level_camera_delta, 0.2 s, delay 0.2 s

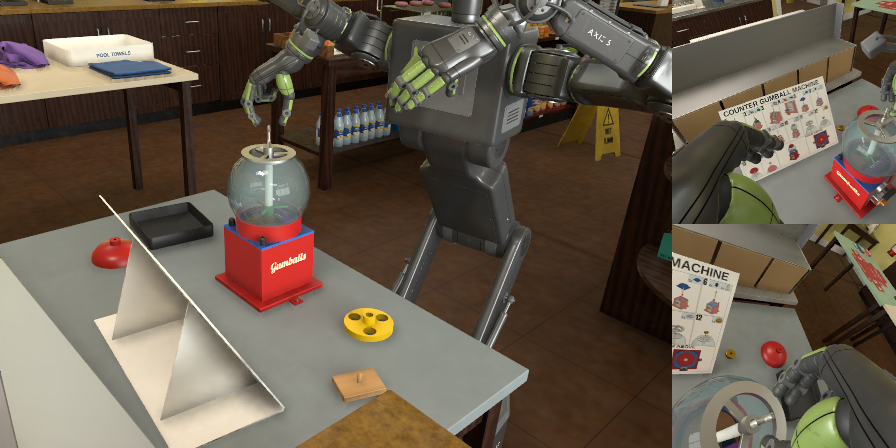R -117 339 1199, 1 100 0, -100 1 4, 36, tips 15 22 124, 24 72 125, 6 73 125, -10 40 66, -22 39 60. L 155 232 1016, -23 86 45, 89 0 46, 96, tips 15 12 123, 21 -106 124, 4 -106 125, -13 -107 122, -28 -104 102. Base. Camera 722, 2 43 90, 100 -5 0

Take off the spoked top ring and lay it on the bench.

R498547499500500500501t500500500i500500500m500500500r500500500l500500500 L500500500 B500500500
